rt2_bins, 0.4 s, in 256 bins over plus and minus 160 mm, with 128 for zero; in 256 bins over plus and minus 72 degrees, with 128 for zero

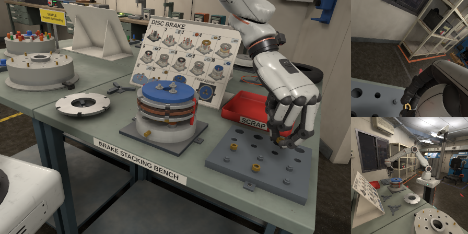R 455 -497 977, -4 -3 -100, -64 -77 5, 8, tips 21 52 176, 33 80 177, 8 83 178, -15 60 79, -31 59 72. Base. Camera -93 -377 1264, 86 22 -46, 28 -96 7

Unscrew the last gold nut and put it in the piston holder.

0 120 104 104 128 128 115 255 128 128 128 128 128 128 128 128 128 128 128 128 128 128 128 128 128 128
